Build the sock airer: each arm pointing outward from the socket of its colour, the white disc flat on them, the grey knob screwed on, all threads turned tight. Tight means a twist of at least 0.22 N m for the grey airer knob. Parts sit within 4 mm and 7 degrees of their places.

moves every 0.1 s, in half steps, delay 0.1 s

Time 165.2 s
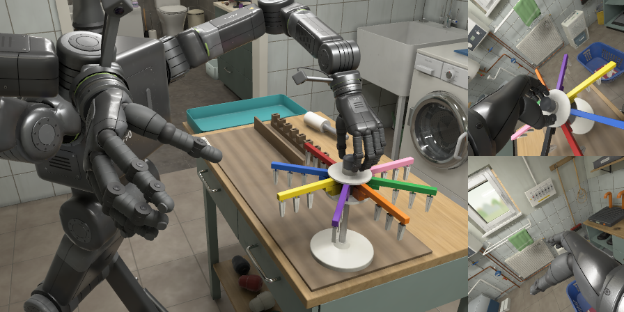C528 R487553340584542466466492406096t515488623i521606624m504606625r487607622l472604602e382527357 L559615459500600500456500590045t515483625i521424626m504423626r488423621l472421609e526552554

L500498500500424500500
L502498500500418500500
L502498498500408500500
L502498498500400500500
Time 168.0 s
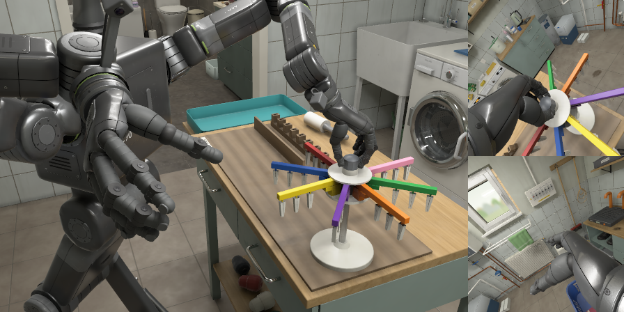C528 R487553340584542466466492406096t515488623i521606624m504606625r487607622l472604602e382527357 L559615459500600501404500527024t517472624i521433626m503432625r488439621l473438609e529544541

L498498502498598500500
L500496502498590500500t498475491m501509497
L500496502498584500500
L500496502500580500500
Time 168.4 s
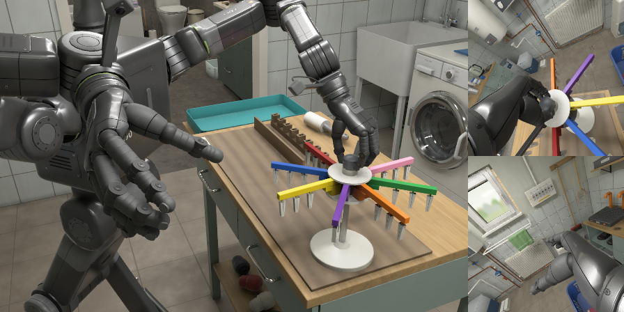C528 R487553340584542466466492406096t515488623i521606624m504606625r487607622l472604602e382527357 L559615459500600500439500579024t516472624i521433626m503432625r488439621l473438609e526550553

L500496502500580500500e509556517
L500496502500584500500e517582508
L500498502498588500500e523588491
L500498502500592500500
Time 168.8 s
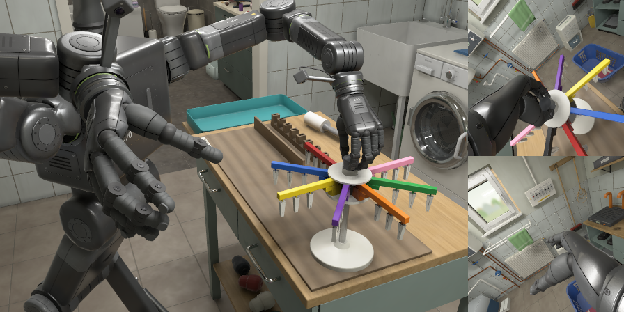C528 R487553340584542466466492406096t515488623i521606624m504606625r487607622l472604602e382527357 L559615459500600500490500599024t515472624i521433625m504432625r488439621l473438609e529563554

L500498502500602500500
L500498502500604500500
L500496500500592500500
L498496500500576500500
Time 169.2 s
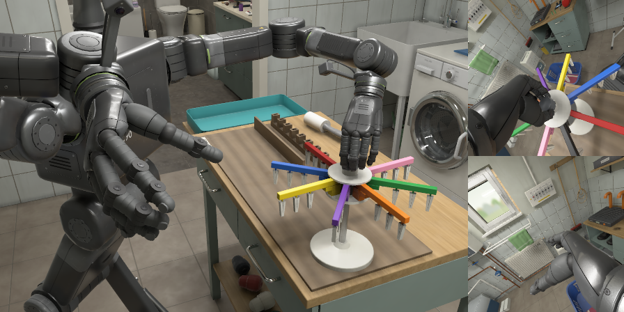C528 R487553340584542466466492406096t515488623i521606624m504606625r487607622l472604602e382527357 L559615459499600500553500585024t516472624i521433625m504432625r488439621l473438609e534570543

L498496500500568498500e517500435
L498498500500568498500
L498498500502568498500t497474491e512492429
L498498500502568498500
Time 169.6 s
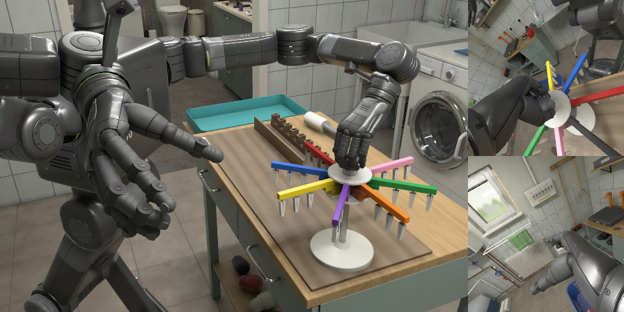C528 R487553340584542466466492406096t515488623i521606624m504606625r487607622l472604602e382527357 L559615460499600499585501553023t518472624i521434625m504433625r488439621l473438609e537571531

L500496500502568498500t494474490e505484428
L498498498502560500500
L498496498502536498500
L498496500502516498500t490475490
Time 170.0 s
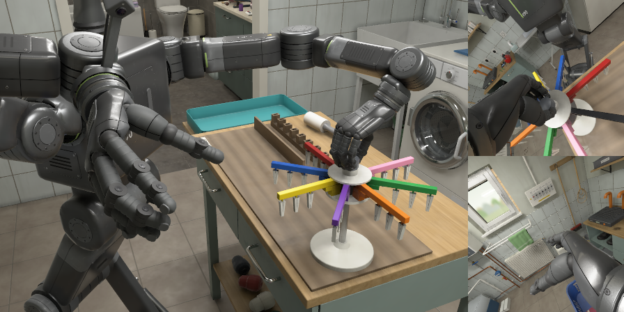C528 R487553340584542466466492406096t515488623i521606624m504606625r487607622l472604602e382527357 L559615459499600499598501519022t521471624i521434625m503434625r488439621l473438609e538569520

hold
hold
Lt490478492i500514496m501506498
Lt495491498i500506499m501503499
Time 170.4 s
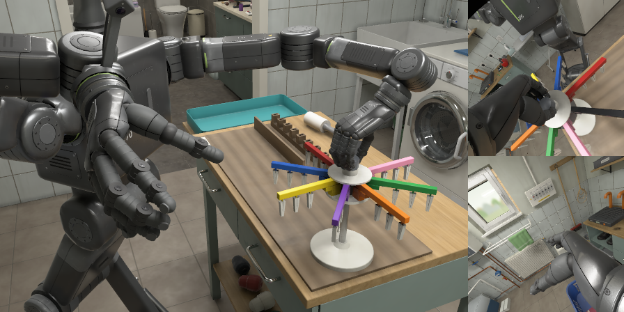C528 R487553340584542466466492406096t515488623i521606624m504606625r487607622l472604602e382527357 L559615459499600500598501518022t521471624i521434625m503434625r488439621l473438609e538569520

L498494500t500501500i500499500m500499500
Lt500501500i500499500m500499500r500499500l500499500
Lt499501500i500498500m500498500r500497500l500497500
L498494500t499501500i500498500m500498500r500496500l500496500
L498486500t498504500i500496500m500496500r500494500l500494500
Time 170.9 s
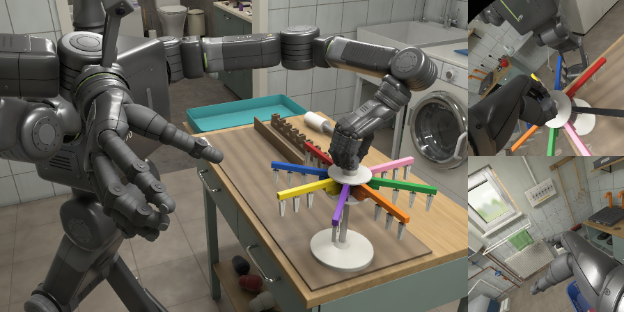C528 R487553340584542466466492406096t515488623i521606624m504606625r487607622l472604602e382527357 L559615459500600500599500517027t522474624i521431626m503432625r488437621l473436609e538569519

L498472502t495511500i500491500m500490500r500490500l500487500
L497446509500498498500t493512499i500493500m500492500r500489500l500488500
L495428521499492494500t494503500i500500499m501500500r500495500l500495500
L488436552493480483500t497502500i500498500m501498500r500494500l500495500e489464591
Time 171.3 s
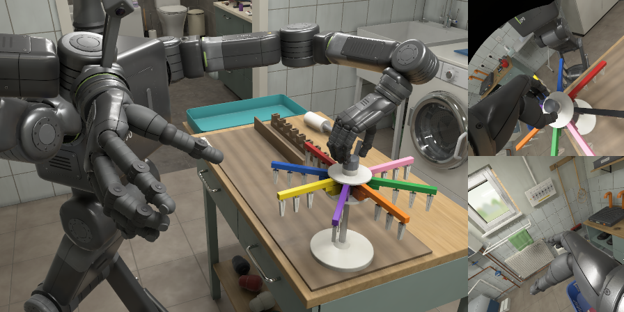C528 R487553340584542466466492406096t515488623i521606624m504606625r487607622l472604602e382527357 L559608460501600500598499518046t517484624i521424626m503423625r488426621l473423609e537565521

L481460586490468473500t499501500i500497500m501497500r500494500l500495500e476474647
L473480615485460468500m500495500e455492685
L471486628481456466500l500498500e431506690
L471490632481454470500
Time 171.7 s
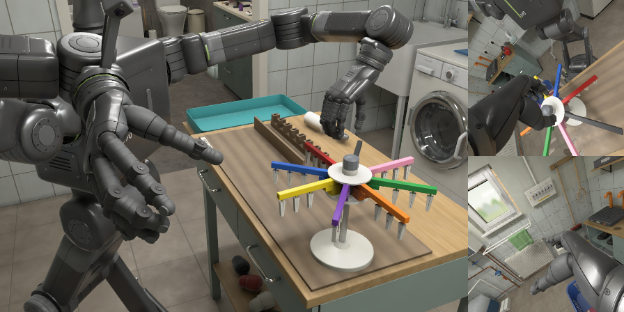C528 R487553340584542466466492406096t515488623i521606624m504606625r487607622l472604602e382527357 L556600476520598495590484540049t515485624i521422625m504421625r488420621l473418609e529562554

L471494628483452478500
L473496627488452490500
L476496625491452497500
L479500616496456503500
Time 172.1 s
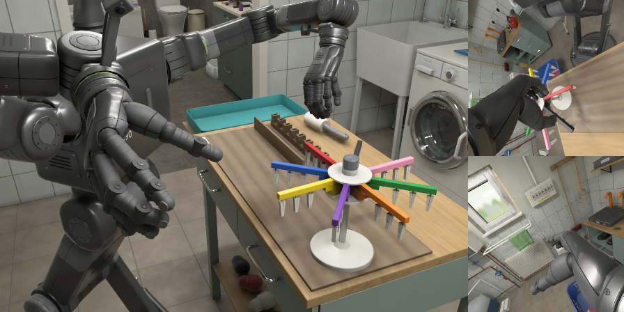C528 R487553340584542466466492406096t515488623i521606624m504606625r487607622l472604602e382527357 L551599502535594494570478568050t515485624i521421625m504420625r488420621l473418609e509568581

L483504602496460503500
L488512571498472502500
L495518531
L499518506
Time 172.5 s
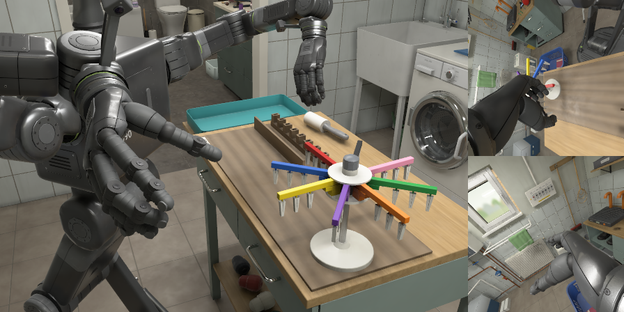C528 R487553341584542466466492406096t515488623i521606624m504606625r487607622l472604602e382527357 L548601520535594499552481583050t515485624i521421625m504420625r488420621l473418609e496573591

L502510498502500502500
hold
hold
L502498498
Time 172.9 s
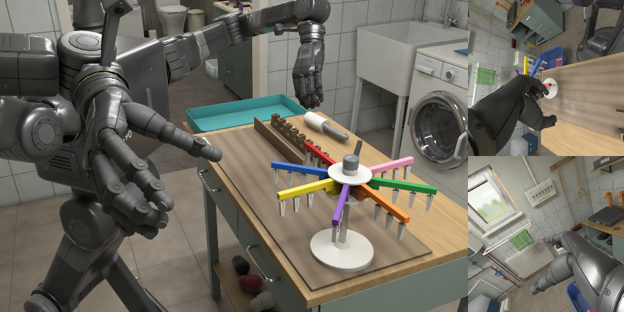C528 R487553340584542466466492406096t515488623i521606624m504606625r487607622l472604602e382527357 L548603520534594500552481583050t515485624i521421625m504420625r488420621l473418609e496573591

hold
hold
hold
hold
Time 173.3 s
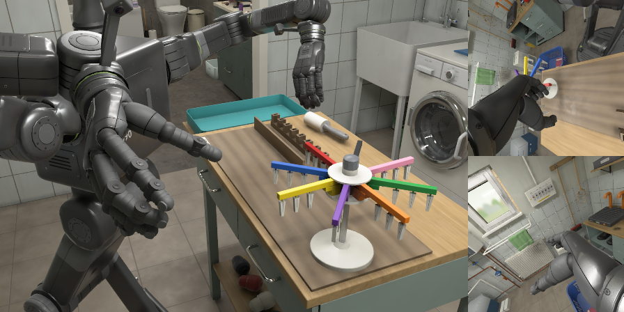C528 R487553340584542466466492406096t515488623i521606624m504606625r487607622l472604602e382527357 L548602520534594500552481583050t515485624i521421625m504420625r488420621l473418609e496573591

hold
hold
hold
hold
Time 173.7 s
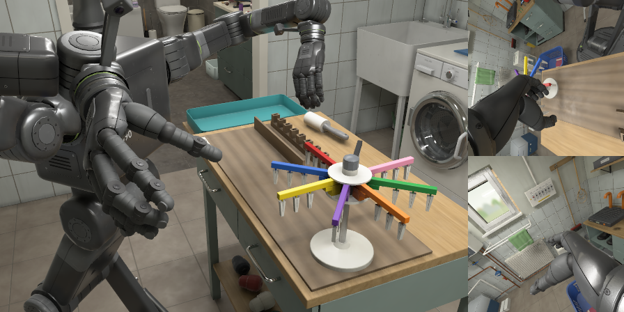C528 R487553340584542466466492406096t515488623i521606624m504606625r487607622l472604602e382527357 L548602520534594500552481583050t515485624i521421625m504420625r488420621l473418609e496573591

hold
hold
hold
hold
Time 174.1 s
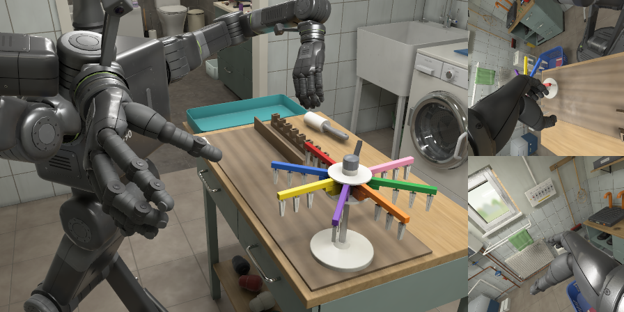C528 R487553340584542466466492406096t515488623i521606624m504606625r487607622l472604602e382527357 L548602520534594500552481583050t515485624i521421625m504420625r488420621l473418609e496573591

done
